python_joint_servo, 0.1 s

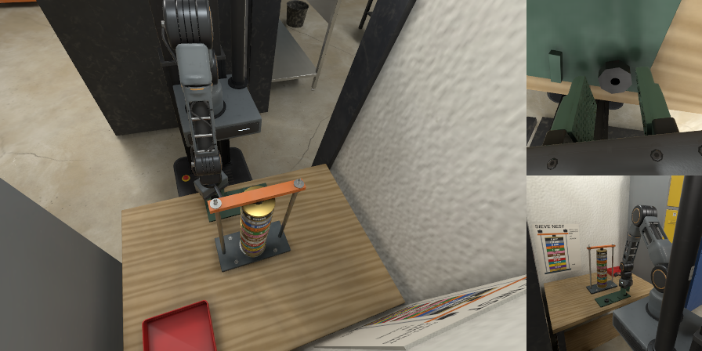R joints 9 36 126 -1 18 -30, 404 -55 46, -1 0 -100, 37 -93 0, 39. Torso joints 486. Base. Camera 852 -89 807, -52 25 -82, 33 94 8
arm.servo_j([0.156, 0.623, 2.205, -0.011, 0.319, -0.521])
arm.gripper.move(0.039)
torso.move(0.486)
base.move(0.000, 0.000, 0.000)

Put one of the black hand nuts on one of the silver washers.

arm.servo_j([0.155, 0.672, 2.198, -0.019, 0.269, -0.508])
